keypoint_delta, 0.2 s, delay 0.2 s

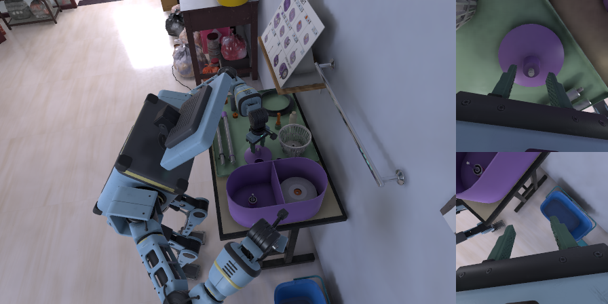R 74 992 420, 17 93 33, 89 0 -45, 60. L 60 1162 965, -1 100 0, -76 -1 -65, 51. Base. Camera 1959, -6 77 63, 100 7 0

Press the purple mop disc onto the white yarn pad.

R500500500 L500531501502501499502500499
